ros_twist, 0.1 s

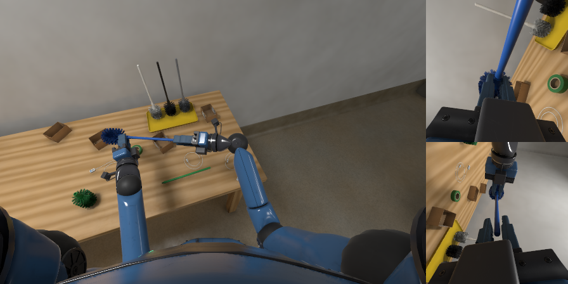R 481 131 1111, 17 98 -14, -30 19 93, 20. L 513 362 1076, 92 39 -8, -3 -13 -99, 14. Base. Head 0 55. Camera 102 0 1641, 57 0 -82, 0 -100 0

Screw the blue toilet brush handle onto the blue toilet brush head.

right_twist: {linear: {x: 0.000, y: 0.000, z: 0.000}, angular: {x: 0.00, y: 0.00, z: 0.00}}
right_gripper: {position: 0.000}
left_twist: {linear: {x: 0.000, y: 0.000, z: 0.000}, angular: {x: 0.00, y: 0.00, z: 0.00}}
left_gripper: {position: 0.000}
cmd_vel: {linear: {x: 0.000, y: 0.000}, angular: {z: 0.00}}
head: {pan: 0.00, tilt: 0.00}
